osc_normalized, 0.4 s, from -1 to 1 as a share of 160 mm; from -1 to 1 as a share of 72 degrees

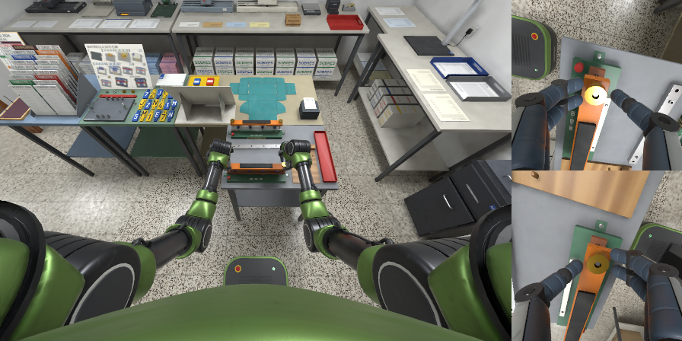R 627 -149 126, 0 0 -100, -93 -36 0, 34, tips 0 -26 145, 12 25 147, -12 25 146. L 626 155 126, 0 0 -100, 99 12 0, 34, tips 0 26 146, 12 -25 147, -12 -25 146. Base. Camera 101 1 962, 50 0 -87, 1 -100 0

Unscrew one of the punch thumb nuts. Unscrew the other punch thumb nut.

[0.000, 0.000, 0.000, 0.000, 0.000, 0.000, 0.55, 0.000, 0.030, 0.000, 0.000, -0.038, 0.000, 0.000, -0.026, 0.000, -0.001, -0.004, 0.001, 0.000, 0.000, 0.000, 0.55, 0.000, -0.034, 0.000, 0.000, 0.038, 0.000, 0.000, 0.032, 0.000, 0.000, 0.000, 0.000]
